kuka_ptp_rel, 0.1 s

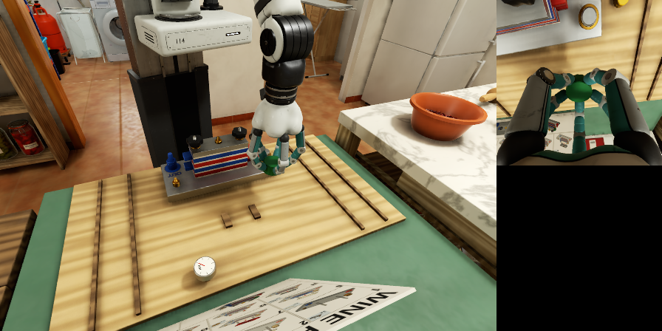R joints 5 40 103 0 36 -17, 591 -46 129, 1 0 -100, 98 21 1, 37, tips 0 -26 146, 24 -8 146, 15 21 146, -16 22 146, -26 -8 146. Torso joints 754. Base. Camera 914 -370 481, -61 48 -63, 60 80 3

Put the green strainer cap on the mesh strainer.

PTP_REL {A1 -1.19, A2 -2.61, A3 3.88, A4 0.14, A5 -1.21, A6 -1.16}
GRIP(22.3)
SET_index({index_x 1.1, index_y 0.8, index_z 0.3})
